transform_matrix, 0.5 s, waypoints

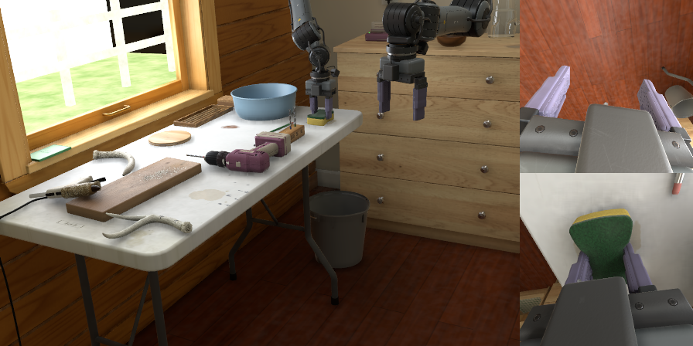R 326 -255 765, 0 0 -100, 40 -91 0, 43. L 645 399 962, 0 0 -100, 0 -100 0, 94. Base. Camera 1727 1377 1362, -53 -77 -35, -81 59 -7
right matrix: 0.915 0.405 0.004 0.326 0.405 -0.915 -0.001 -0.255 0.004 0.002 -1.000 0.765; gripper: 0.043
left matrix: 1.000 0.000 0.001 0.645 0.000 -1.000 -0.001 0.399 0.001 0.001 -1.000 0.962; gripper: 0.094
base: 0.000 0.000 0.000

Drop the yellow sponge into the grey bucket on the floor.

right matrix: 0.914 0.407 0.002 0.303 0.407 -0.914 0.001 -0.229 0.002 0.000 -1.000 0.764; gripper: 0.041
left matrix: 1.000 0.000 0.000 0.644 0.000 -1.000 0.000 0.400 0.000 0.000 -1.000 0.962
